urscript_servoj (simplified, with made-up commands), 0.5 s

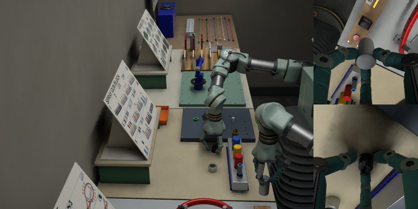R joints 101 17 -109 96 -106 87 57, 489 -38 -4, 0 0 -100, -100 9 0, 32, tips 0 -24 146, 20 12 146, -21 12 147. L joints 120 74 -96 110 -127 139 40, 380 422 172, 0 0 -100, 57 82 0, 26, tips 0 21 146, 18 -11 146, -18 -10 146. Torso joints 299. Base. Camera 693 1539 1037, 2 -89 -46, -100 0 -5
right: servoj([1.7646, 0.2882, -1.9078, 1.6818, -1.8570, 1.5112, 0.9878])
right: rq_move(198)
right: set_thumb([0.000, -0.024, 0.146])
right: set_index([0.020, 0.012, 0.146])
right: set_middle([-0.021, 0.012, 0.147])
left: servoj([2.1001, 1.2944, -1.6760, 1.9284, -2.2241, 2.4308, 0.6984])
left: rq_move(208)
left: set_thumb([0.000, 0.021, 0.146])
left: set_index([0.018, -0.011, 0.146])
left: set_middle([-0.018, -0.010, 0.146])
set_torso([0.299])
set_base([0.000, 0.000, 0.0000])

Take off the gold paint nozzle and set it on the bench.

right: servoj([1.8166, 0.2940, -1.8872, 1.6923, -1.8223, 1.5512, 0.9666])
right: rq_move(193)
right: set_thumb([0.000, -0.025, 0.146])
right: set_index([0.021, 0.013, 0.146])
right: set_middle([-0.022, 0.012, 0.147])
left: servoj([2.1011, 1.2949, -1.6759, 1.9291, -2.2243, 2.4316, 0.6980])
left: rq_move(235)
left: set_thumb([0.001, 0.007, 0.139])
left: set_index([-0.004, -0.001, 0.134])
left: set_middle([0.002, 0.001, 0.134])
set_base([0.000, 0.000, -0.0003])
